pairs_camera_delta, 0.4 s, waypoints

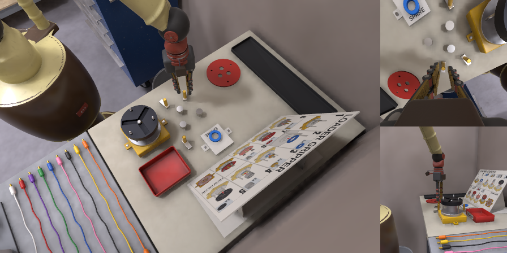R -24 -139 842, 6 42 91, -99 16 -1, 24. Base. Camera 784, -5 -41 -91

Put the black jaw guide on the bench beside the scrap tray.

position x=-20 y=-2 z=-50 rotation rx=-0.6 ry=-3.2 rz=-6.7 grip=+40 | base forward=+0 left=+0 turn_left=+0.0
